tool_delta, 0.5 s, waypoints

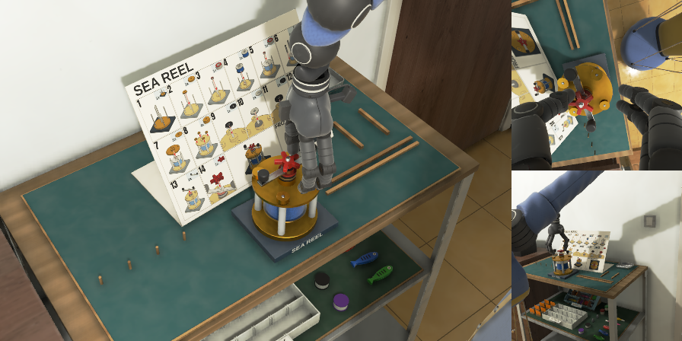R 91 845 833, -1 100 0, 31 1 -95, 73, tips 0 -49 177, 15 47 178, -15 47 178. Base. Camera 1039, 1 72 69, 100 -1 0

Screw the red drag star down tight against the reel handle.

R494547501500500500498t500502500i500500500m500500500 B500500500
